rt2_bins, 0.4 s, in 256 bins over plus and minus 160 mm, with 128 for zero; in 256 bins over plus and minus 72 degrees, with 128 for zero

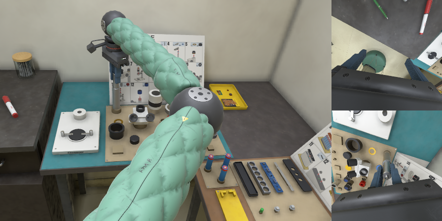R 1003 -178 157, 0 0 -100, 72 69 0, 21. L 671 239 254, 0 0 -100, 50 -87 0, 110. Camera 117 -381 680, 81 0 -59, 7 -99 10

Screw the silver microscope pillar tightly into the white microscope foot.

0 128 128 133 128 128 128 255 128 128 128 128 128 128 0
